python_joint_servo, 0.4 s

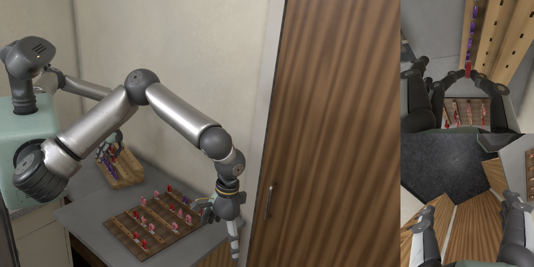R joints 128 -11 112 97 72 35 95, 501 -451 1297, 0 0 -100, 0 100 0, 126, tips 0 -75 145, 23 74 147, 0 74 147, -23 74 147. L joints 89 80 -111 94 -71 0 -65, 398 537 1015, -7 -1 -100, 98 19 -7, 5, tips 0 13 144, 23 -78 145, 0 -10 146, -23 -79 145. Torso joints 931. Base. Camera 101 -1130 2006, 38 81 -45, 92 -40 5
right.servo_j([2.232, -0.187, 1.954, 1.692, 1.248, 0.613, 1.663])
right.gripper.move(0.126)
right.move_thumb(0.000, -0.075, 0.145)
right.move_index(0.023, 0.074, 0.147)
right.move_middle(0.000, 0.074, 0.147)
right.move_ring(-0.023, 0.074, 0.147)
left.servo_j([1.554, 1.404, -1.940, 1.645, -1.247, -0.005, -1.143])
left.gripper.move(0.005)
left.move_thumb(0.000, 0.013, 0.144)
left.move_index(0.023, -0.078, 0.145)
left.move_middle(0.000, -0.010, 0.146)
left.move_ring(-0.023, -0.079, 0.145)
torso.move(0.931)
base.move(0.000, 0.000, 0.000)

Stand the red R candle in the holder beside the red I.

left.servo_j([1.536, 1.336, -1.931, 1.268, -1.257, 0.109, -1.475])
left.gripper.move(0.000)
left.move_thumb(0.000, 0.005, 0.141)
left.move_index(0.023, -0.078, 0.144)
left.move_middle(0.000, 0.004, 0.140)
